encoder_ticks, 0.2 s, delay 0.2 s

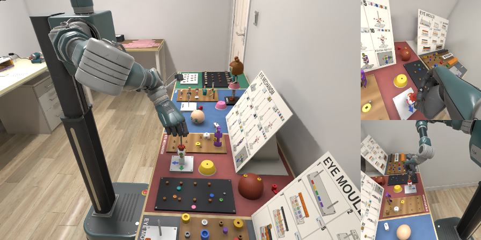R joints 95 53 -128 138 -144 92 -25, 407 -202 145, 18 12 -98, 55 -83 0, 4, tips 18 33 106, 19 60 108, 7 44 67, -10 42 59, -21 41 54. Torso joints 755. Base. Camera 473 -872 615, -8 85 -52, 100 8 -4
3131,2656,587,3614,411,3097,1767,4,18,33,106,19,60,108,7,44,67,-10,42,59,-21,41,54,755,0,0,2048

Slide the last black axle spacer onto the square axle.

3018,2659,569,3573,253,3057,1836,1,18,34,106,18,57,107,7,44,67,-10,42,59,-21,41,54,755,0,0,2048
